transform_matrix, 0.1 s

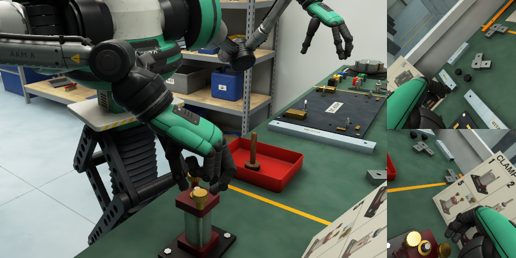R 458 -158 158, 0 1 -100, 72 70 1, 31, tips 15 24 124, 24 70 125, 6 70 126, -10 41 65, -22 39 59. L 315 447 258, 1 0 -100, -100 0 -1, 96, tips 15 12 123, 21 -106 124, 4 -106 125, -12 -107 122, -28 -104 102. Base. Camera 777 -443 435, -69 60 -40, 66 75 -2
right matrix: -0.698 0.716 0.003 0.458 0.716 0.698 0.010 -0.158 0.005 0.009 -1.000 0.158; gripper: 0.031; thumb: 0.015 0.024 0.124; index: 0.024 0.070 0.125; middle: 0.006 0.070 0.126; ring: -0.010 0.041 0.065; little: -0.022 0.039 0.059
left matrix: -0.003 -1.000 0.007 0.315 -1.000 0.003 0.003 0.447 -0.003 -0.007 -1.000 0.258; gripper: 0.096; thumb: 0.015 0.012 0.123; index: 0.021 -0.106 0.124; middle: 0.004 -0.106 0.125; ring: -0.012 -0.107 0.122; little: -0.028 -0.104 0.102
base: 0.000 0.000 0.000

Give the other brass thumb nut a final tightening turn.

right matrix: -0.841 0.541 0.004 0.452 0.541 0.841 0.003 -0.155 -0.002 0.004 -1.000 0.183; thumb: 0.014 0.024 0.124; index: 0.024 0.069 0.125; middle: 0.006 0.070 0.125; ring: -0.010 0.040 0.066; little: -0.021 0.039 0.060
